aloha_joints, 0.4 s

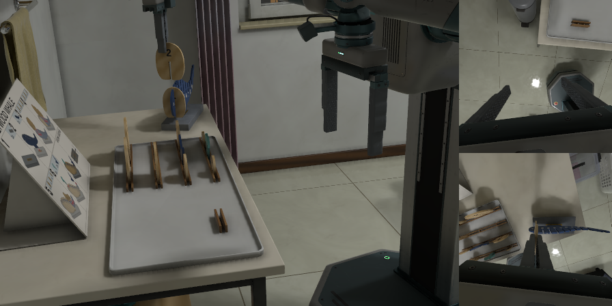R joints 104 72 -89 97 -84 103 -111, 540 -523 1002, 0 0 -100, -68 -74 0, 5. L joints 103 69 -88 122 102 -100 54, 471 377 985, 0 0 -100, 0 -100 0, 128. Torso joints 623. Base. Camera 1045 1214 1353, -35 -86 -36, -92 39 -5
[1.804, 1.204, -1.532, 2.134, 1.780, -1.741, 0.949, 1.00, 1.824, 1.258, -1.560, 1.699, -1.461, 1.803, -1.944, 0.04, 0.623, 0.000, 0.000, 0.000]

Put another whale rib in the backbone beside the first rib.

[1.804, 1.204, -1.533, 2.133, 1.779, -1.741, 0.949, 1.00, 1.817, 1.308, -1.550, 1.697, -1.473, 1.817, -2.168, 0.00, 0.623, 0.000, 0.000, 0.000]
